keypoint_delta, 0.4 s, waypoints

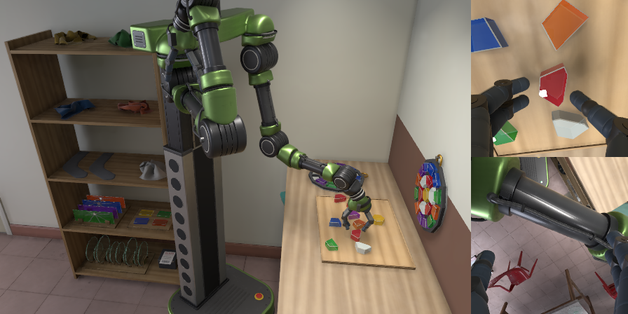R -144 289 1025, 0 100 0, 79 0 -62, 126, tips 0 -75 146, 12 74 147, -12 74 147. L 479 991 1261, 0 100 1, 92 0 -38, 47, tips 0 33 145, 12 -31 147, -12 -31 147. Base. Camera 1855, -1 46 89, 100 2 0

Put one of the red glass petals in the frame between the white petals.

R500500501 L502518498504499497496499501t500500500i500500500m500500500 B500500500
